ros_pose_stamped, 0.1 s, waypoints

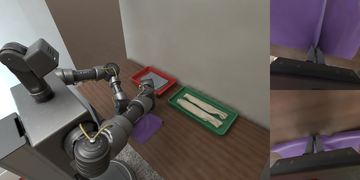R 576 -3 834, 0 0 -100, 1 -100 0, 9. L 353 -5 835, 13 0 -99, 0 -100 0, 6. Base. Camera 66 -509 1755, 45 57 -68, 73 -68 -9
right_pose: {position: {x: 0.5762, y: -0.0032, z: 0.8341}, orientation: {x: -1.000, y: -0.003, z: 0.001, w: 0.001}}
right_gripper: {position: 0.0086}
left_pose: {position: {x: 0.3529, y: -0.0050, z: 0.8346}, orientation: {x: 0.998, y: -0.001, z: 0.064, w: 0.002}}
left_gripper: {position: 0.0061}
base: {forward: 0.0000, left: 0.0000, turn_left: 0.000}

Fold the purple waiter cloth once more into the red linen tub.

right_pose: {position: {x: 0.5765, y: -0.0034, z: 0.8309}, orientation: {x: -1.000, y: -0.004, z: 0.000, w: 0.004}}
right_gripper: {position: 0.0064}
left_pose: {position: {x: 0.3529, y: -0.0048, z: 0.8316}, orientation: {x: 0.998, y: -0.002, z: 0.064, w: 0.000}}
left_gripper: {position: 0.0060}
base: {forward: 0.0007, left: 0.0000, turn_left: 0.000}
